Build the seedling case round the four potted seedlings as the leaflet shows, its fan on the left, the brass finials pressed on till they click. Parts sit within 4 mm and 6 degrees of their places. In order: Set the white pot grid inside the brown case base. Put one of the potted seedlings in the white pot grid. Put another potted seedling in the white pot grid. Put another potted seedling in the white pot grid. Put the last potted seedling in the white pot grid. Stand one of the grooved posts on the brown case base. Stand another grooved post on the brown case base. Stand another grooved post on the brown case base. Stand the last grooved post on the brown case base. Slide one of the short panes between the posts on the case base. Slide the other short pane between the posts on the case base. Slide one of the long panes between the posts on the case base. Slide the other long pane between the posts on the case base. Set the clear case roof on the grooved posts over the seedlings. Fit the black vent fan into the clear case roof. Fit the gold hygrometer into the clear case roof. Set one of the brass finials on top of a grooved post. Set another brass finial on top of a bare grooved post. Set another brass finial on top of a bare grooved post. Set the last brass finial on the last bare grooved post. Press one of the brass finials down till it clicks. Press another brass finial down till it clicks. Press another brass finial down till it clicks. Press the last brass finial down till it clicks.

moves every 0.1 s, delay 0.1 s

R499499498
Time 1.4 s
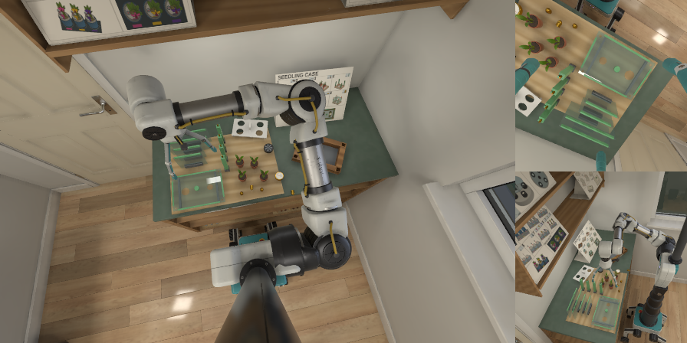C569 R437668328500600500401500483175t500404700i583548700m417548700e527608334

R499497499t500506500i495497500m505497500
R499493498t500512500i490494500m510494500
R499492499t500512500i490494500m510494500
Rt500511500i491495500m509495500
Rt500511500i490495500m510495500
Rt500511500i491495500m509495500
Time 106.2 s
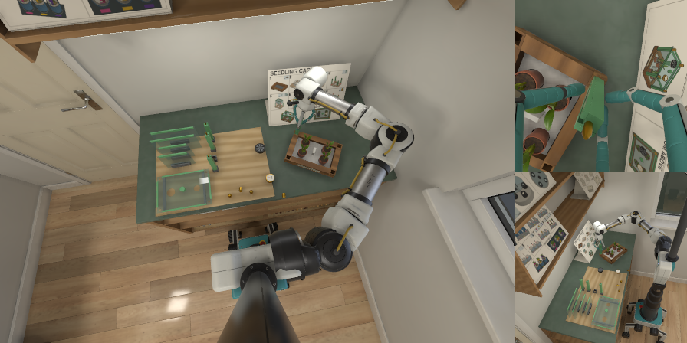C570 R553730402499600497535503594027t500467697i510509694m490509694e602643326

Ri503499503m498499503
Ri501499503m499499503
Rt500501501
Rm499500502
hold
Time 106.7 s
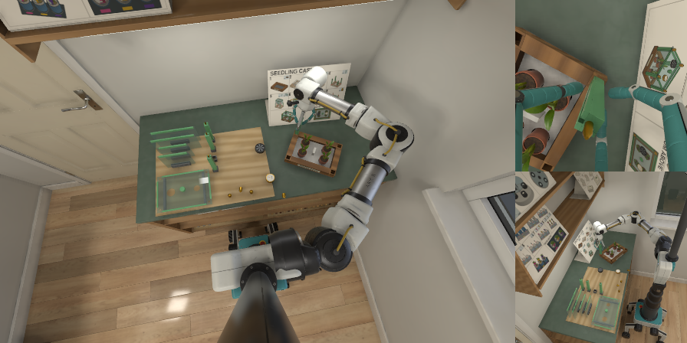C570 R553730402499600498535503594034t500466699i516509699m485509698e602643326

hold
hold
hold
hold
hold
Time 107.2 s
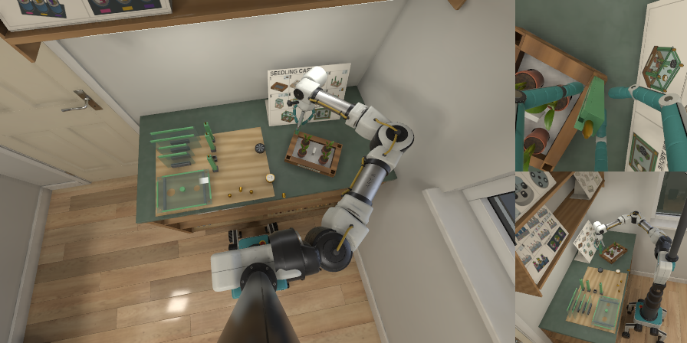C570 R553730402499600498535503594034t500466700i516509699m485509699e602643326

R500488498
R500474498e499489500
R499455499e499482498
R499442498e498478498
R498435496e498476497
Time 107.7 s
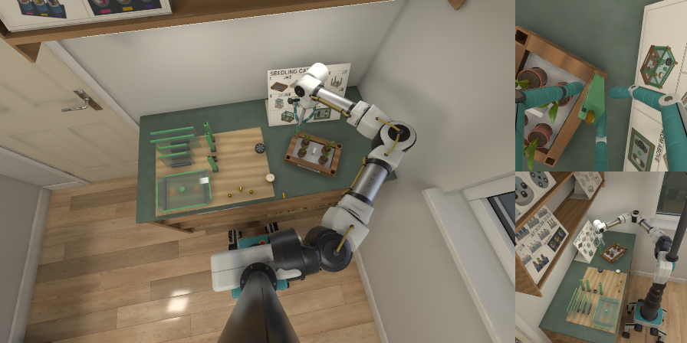C570 R554724402499600498535503594034t500466700i516509699m485509699e602640325

R498435492e500475494
R491446490
R482461489499499500500
R472477489499498500500
R464489490500496500500
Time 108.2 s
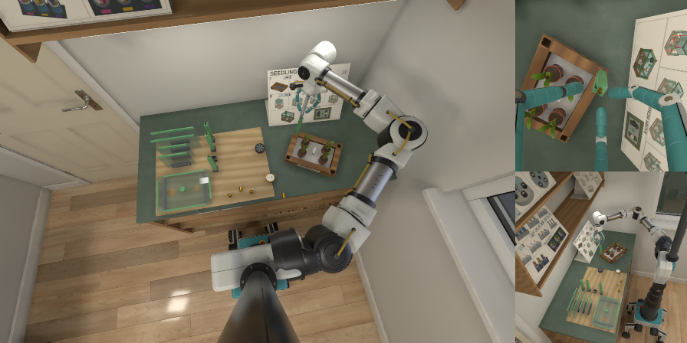C569 R550701400498600498534503594034t500466700i516509699m485509699e601630324

R453494489500495500500
R443496487501493500500e477496514
R434497485500492500500e471492515
R430498484500491500500
R429497484500491500500
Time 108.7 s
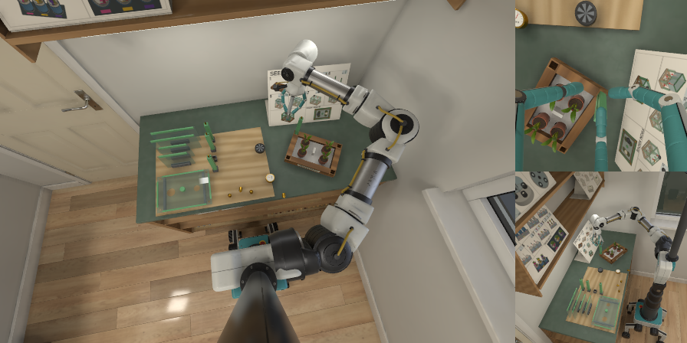C570 R533699396499600498527503596034t500466700i516509699m485509699e594628328

R428497484501491500500
R429497484501491500500
R428497484501490500500e457496515
R429497484501490500500e454495514
R428497484501491500500e451494512
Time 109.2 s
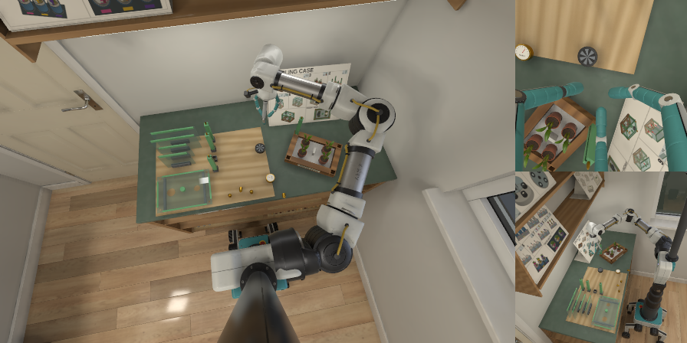C570 R505698390500600498515502599034t500466700i516509699m485509699e578626335

R429497484500491501500e450497511
R428498484500491501500e447500510
R429497484500491501500e445501508
R428497484501491500500e442501505
R429497484501491500500e441501502
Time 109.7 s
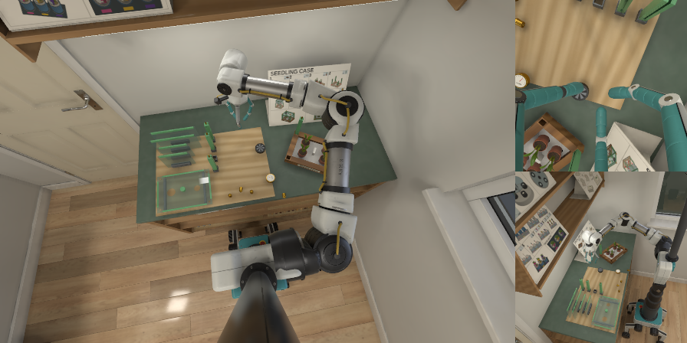C570 R477697384500600498502502600034t500466700i516509699m485509699e557624339

R429497484501490500500
R431497484501491500500
R435498485501492500500
R446499487501494500500
R458501490
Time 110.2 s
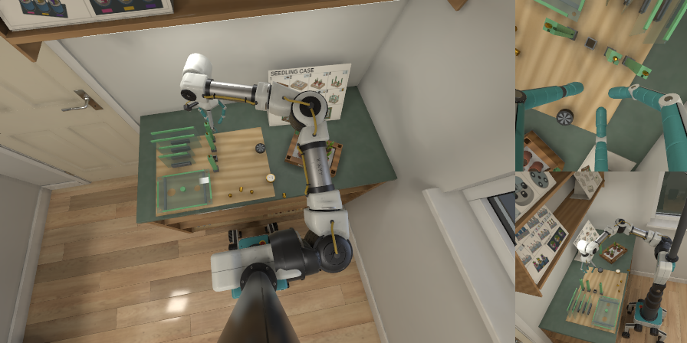C570 R450697378500600499489501599034t500466700i516509699m485509699e533625339

R471509496501497500500e471508495
R481518501e480511497
R491526505e490514500
R499527507
R502520506
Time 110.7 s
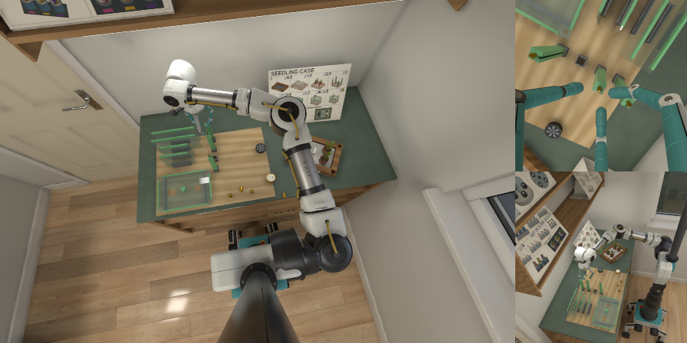C569 R438701377501600500485500599034t500466700i516509699m485509699e521628337

hold
hold
hold
hold
R500509499500499501500
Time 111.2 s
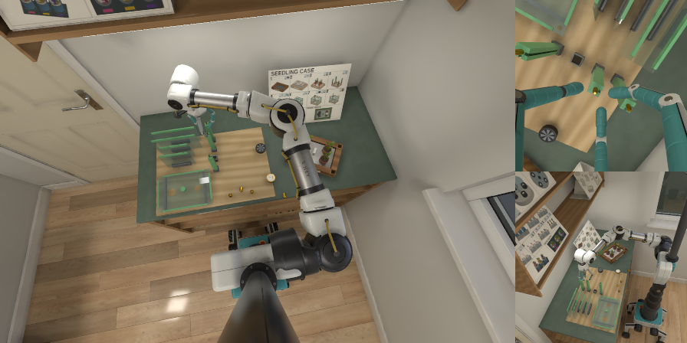C570 R439707379500600500485500599034t500466700i516509699m485509699e521631338

R501520499500498501500
R501531499
R500538499500497500500
R500541498e499520503
R499541498
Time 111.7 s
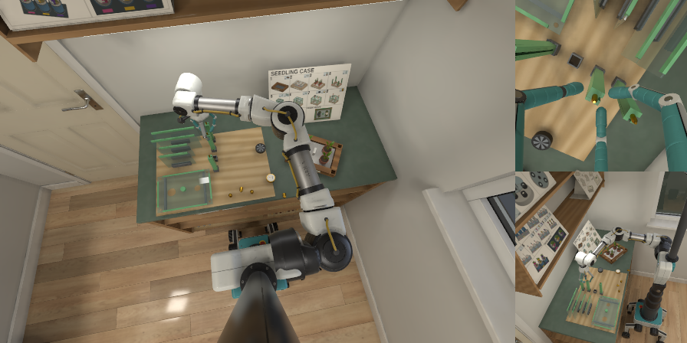C570 R439717379500600500483500598034t500466700i516509699m485509699e522636339

R500535498
R500528498
R499517499
hold
hold
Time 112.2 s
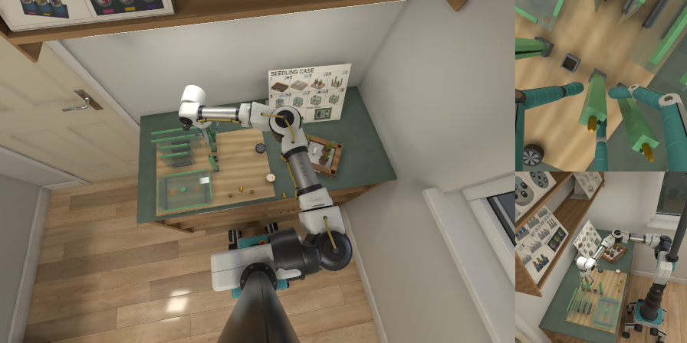C570 R439730379500600500482500598034t500466700i516509699m485509699e522643340

hold
hold
Rt500506502i485491494m515491494
Rt500518496
Rt500518496i485492494m515491494
Rt500518495i486492493m514492493
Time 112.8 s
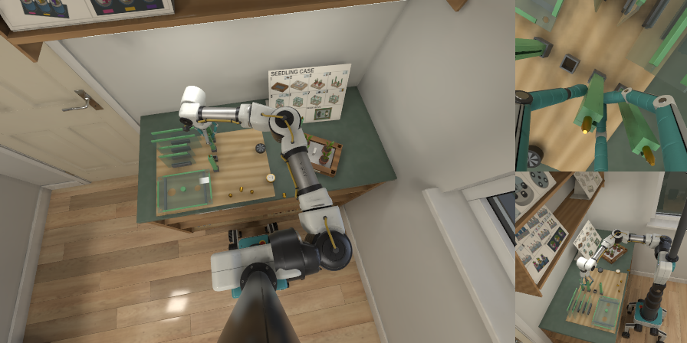C570 R439730379500600500482500598012t500476699i505504696m496504695e522643340

Rt500517495
Rt500517495
Rm513490493
Ri487490493
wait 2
R500491499
R500483498
R500473498
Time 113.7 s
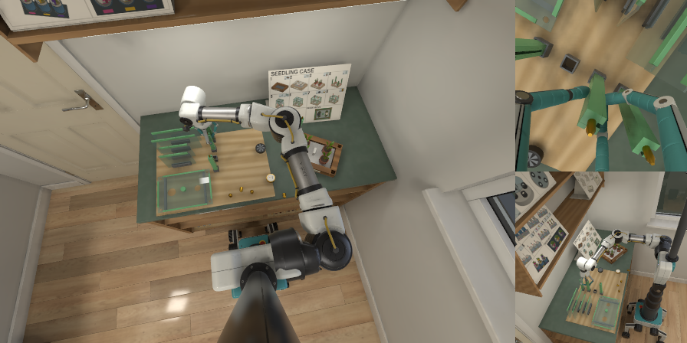C570 R439729379500600500482500598011t500477698i504504695m496504695e522642340

R500467497
R501459495e503479497
R504454492500501500500e507475497
R511461490500502500500e514477499
R520472491500503500500e524482501
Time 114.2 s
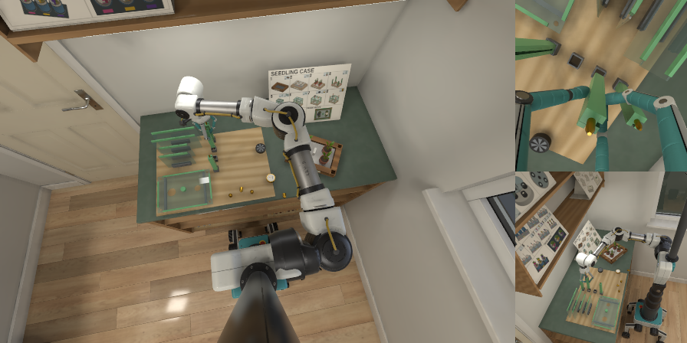C570 R440716378500600500482500598011t500477698i504504695m496504695e524636339

R533486492499504500500
R543493492499505500500
R555496492499508500500
R564497490499510500500e565491501
R569498489499511500500
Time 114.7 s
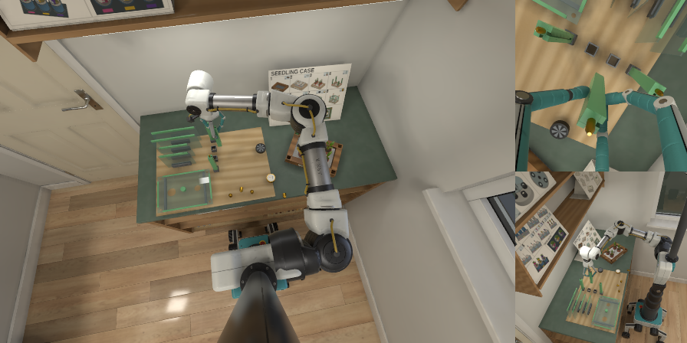C570 R453709375499600500488500599011t500477698i504504695m496504695e539630341

R571498489499511500500
R571498488499511499500
R572498489499511499500e568497486
R572498489499511499500e567497482
R572498489499511500500e566501479
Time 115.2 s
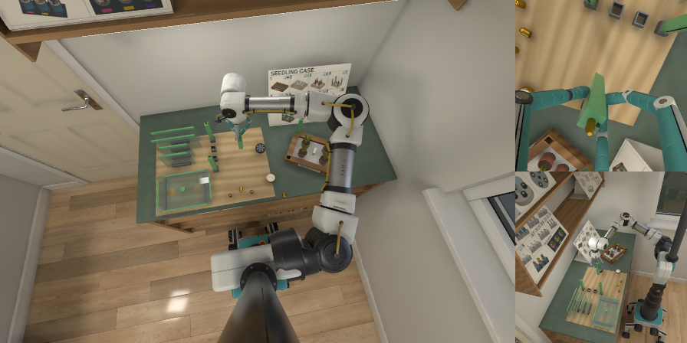C570 R481708371499600499503501600011t500477698i504504695m496504695e567627338

R571498489499511500500e565502475
R571498489499511499500
R571498489499512499500
R571498489499511499500
R569498489499511500500
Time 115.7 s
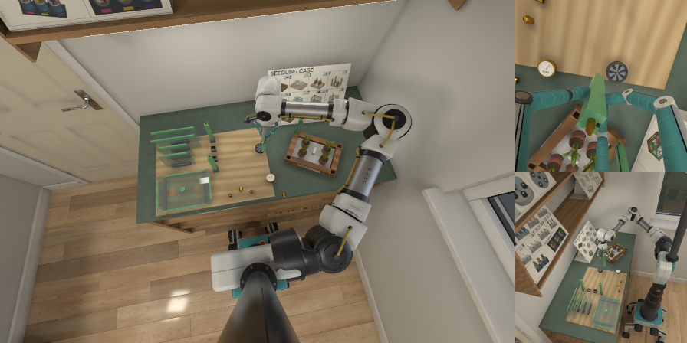C570 R510708368498600499519502598011t500477698i504504695m496504695e593627328

R565498489499510499500e551509463
R554499491499508499500
R542501493499506499500
R529512495
R521523496500503499500
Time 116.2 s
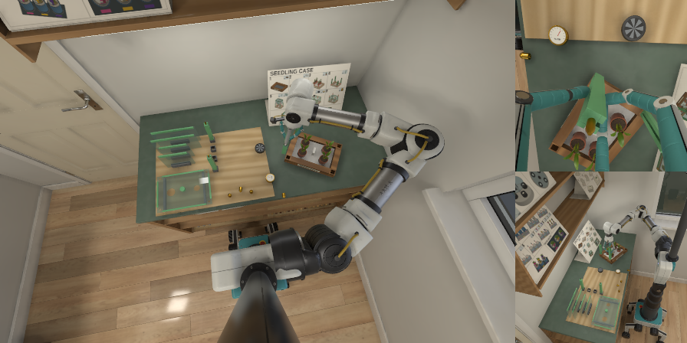C569 R535708365498600498532503595011t500477698i504504695m496504695e613632314

R512531497
R506532498
R501523498500500500500
hold
hold
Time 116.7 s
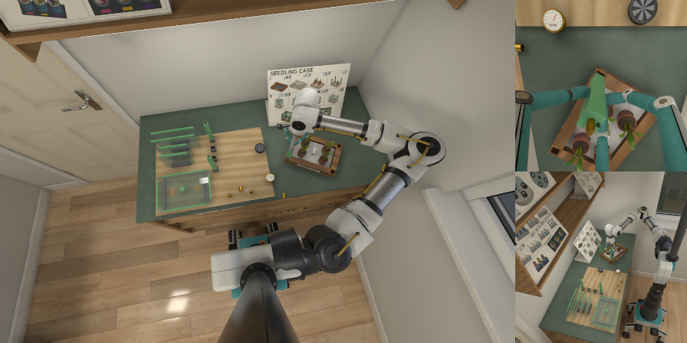C569 R540719364499600497534503594011t500477698i504504695m496504695e615637313

hold
R499499499
hold
R499499500
R498500501
R498500501
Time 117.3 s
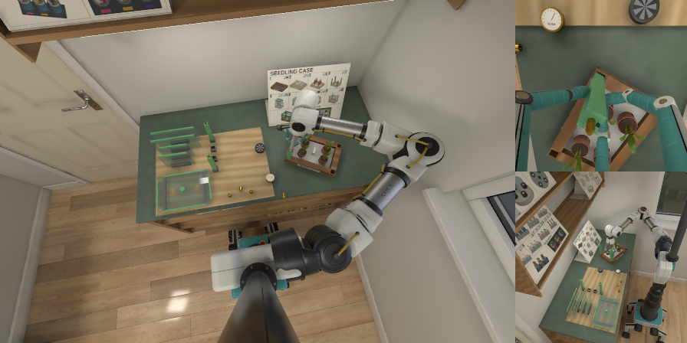C569 R540720364498600497534503594011t500477698i504504695m496504695e615637314

R498500501
R499501500
R499502499
R499504499
R499505499
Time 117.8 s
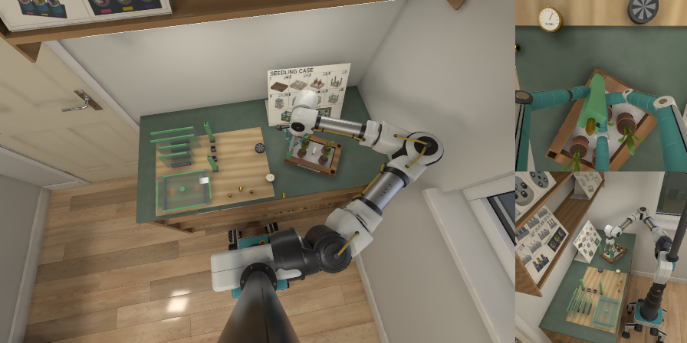C569 R540721365498600497534503594011t500477698i504504695m496504695e615637314

R499505499
R499505499
R499506498
R499506498e500501500
R499506498e501500499
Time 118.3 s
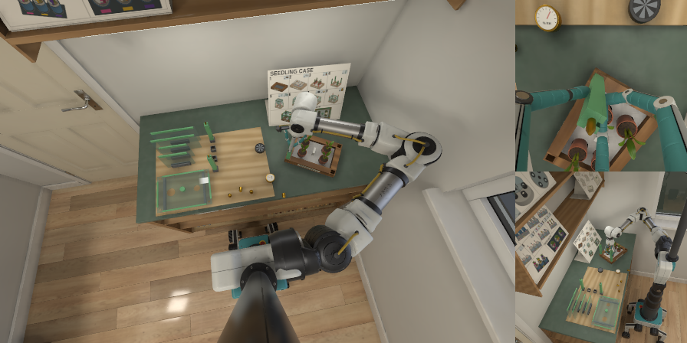C569 R540724365499600497534503594011t500477698i504504695m496504695e615639314

R499505499
R499506499
R499505499
R499506499
R499505499
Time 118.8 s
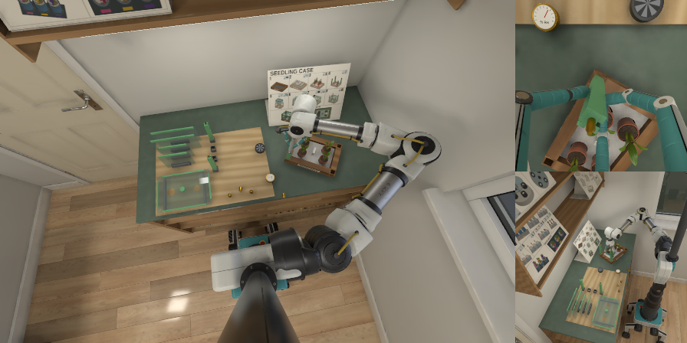C570 R540727365498600497534503594011t500477698i504504695m496504695e615639314

R499506499
R499505499
R499504498
R499502498
hold
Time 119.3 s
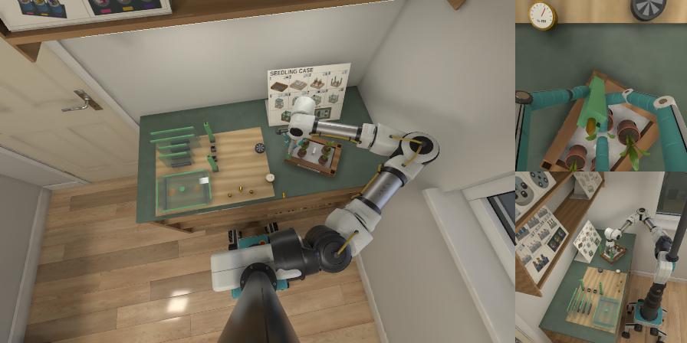C569 R540729365499600497534503594011t500477698i504504695m496504695e614640315

hold
R499499499
hold
Rt500489500i511504504m492504499
Rt500490500m494504498
Rt500490500i514506505m493504499
Rt500494501m491505503
